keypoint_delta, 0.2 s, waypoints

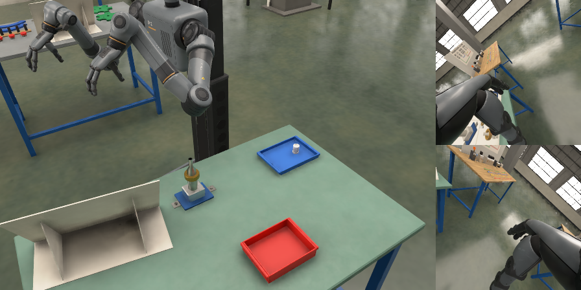R -750 645 1407, 0 100 0, -77 0 -64, 96, tips 17 -13 122, 29 106 123, 6 107 125, -18 107 121. L -416 601 1132, 0 100 0, 77 0 64, 96, tips 17 13 122, 29 -106 123, 6 -107 125, -18 -107 121. Base. Camera 960, -2 62 79, 100 3 0

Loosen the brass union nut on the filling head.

R500500498500501500500501500 L501500498499500500499500500 B557506632
